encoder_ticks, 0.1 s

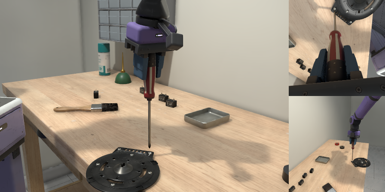R joints -31 29 -22 108 26 52 43, 768 93 209, -11 14 -98, -75 -66 -1, 27. Camera 836 -495 331, -12 95 -29, 99 13 1
1693,2383,1793,3278,2339,2637,2534,27

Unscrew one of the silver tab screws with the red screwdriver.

1650,2378,1736,3304,2417,2594,2757,18
